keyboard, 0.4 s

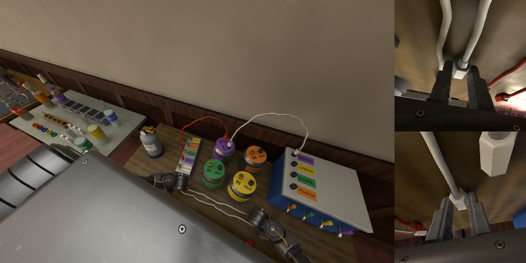R 398 871 24, 59 76 -26, 40 0 92, 21. L -206 871 286, -58 77 26, -40 1 -92, 21. Base. Camera 1611, 0 77 64, 100 0 0

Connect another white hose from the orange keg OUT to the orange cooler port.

R> d1 r26 s15 i11 e1 j5 x21 L> d26 r42 s7 i4 q4 l12 x21
